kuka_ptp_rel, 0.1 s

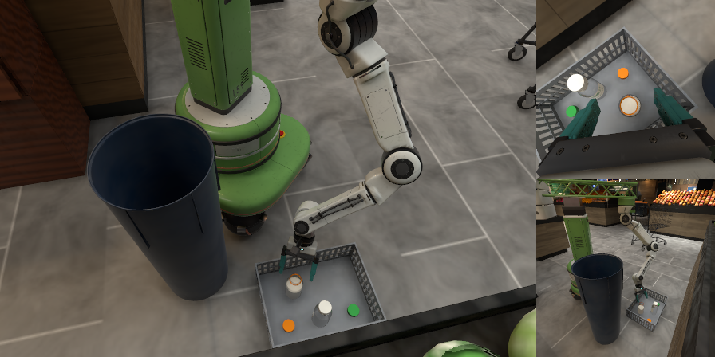R joints 16 51 138 88 4 -48 84, 439 -341 210, 17 -53 -83, -95 -30 0, 94. Torso joints 108. Camera 597 -784 1386, -31 50 -81, 85 53 0

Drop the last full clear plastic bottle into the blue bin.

PTP_REL {A1 0.35, A2 -0.64, A3 -0.16, A4 -1.38, A5 0.33, A6 0.72, A7 -0.16}
